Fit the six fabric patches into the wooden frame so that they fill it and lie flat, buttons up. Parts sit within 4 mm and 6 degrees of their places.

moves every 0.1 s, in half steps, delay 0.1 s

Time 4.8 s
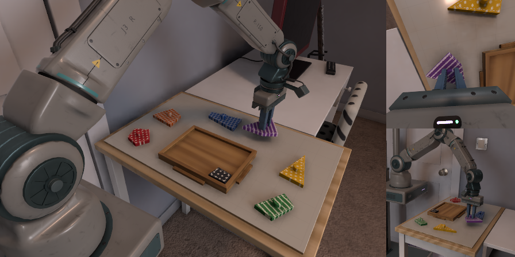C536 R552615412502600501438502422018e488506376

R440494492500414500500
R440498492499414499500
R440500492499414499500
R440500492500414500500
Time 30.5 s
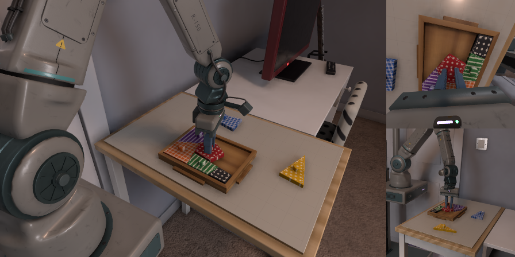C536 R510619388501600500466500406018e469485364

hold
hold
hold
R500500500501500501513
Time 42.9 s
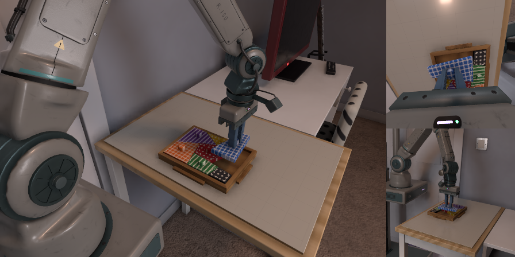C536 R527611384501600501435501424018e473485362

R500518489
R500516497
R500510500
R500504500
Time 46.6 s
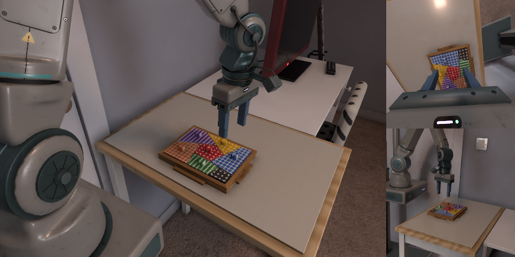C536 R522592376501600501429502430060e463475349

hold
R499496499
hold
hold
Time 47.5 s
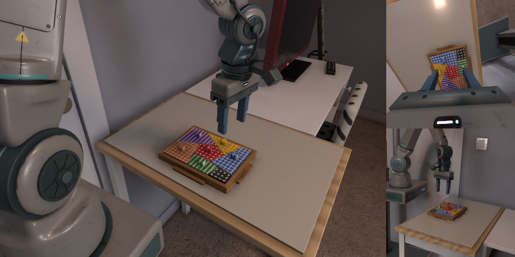C536 R522590376501600501429501430060e461473346

done
